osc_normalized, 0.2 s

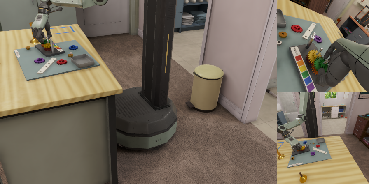R 604 -149 804, -5 4 -100, 70 72 0, 22, tips 22 28 129, 22 85 130, 8 53 90, -14 48 80. Base. Camera 820 1522 1418, -40 -76 -52, -89 45 2

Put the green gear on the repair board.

[0.000, 0.000, 0.000, 0.000, 0.000, 0.000, 0.74, 0.000, 0.006, 0.000, 0.000, -0.012, 0.000, 0.000, 0.000, 0.000, 0.000, 0.000, 0.000, 0.000, 0.000, 0.000]
